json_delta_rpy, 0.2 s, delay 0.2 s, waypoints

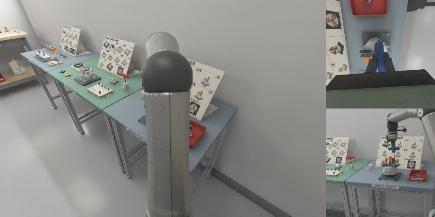R 413 -381 218, 0 0 -100, -8 100 0, 17. Camera -12 84 607, 51 -60 -61, -76 -65 0

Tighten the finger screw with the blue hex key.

{"arm": {"position": {"x": -0.1, "y": -0.3, "z": 6.9}, "rotation": {"roll": 0.0, "pitch": 0.0, "yaw": -22.3}, "grip": 0.07}}
